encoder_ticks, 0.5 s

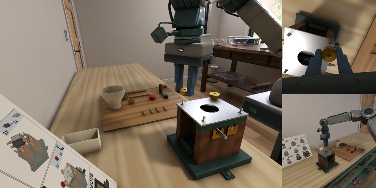R joints 37 45 70 84 -42 80 -165, 604 38 187, 0 0 -100, 33 -94 0, 27. Torso joints 491. Base. Camera 824 374 342, -25 -89 -39, -95 30 -6
2471,2556,2844,3008,1570,2959,170,27,491,0,0,2048

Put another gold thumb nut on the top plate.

2471,2583,2840,3031,1542,2932,117,18,491,0,0,2048
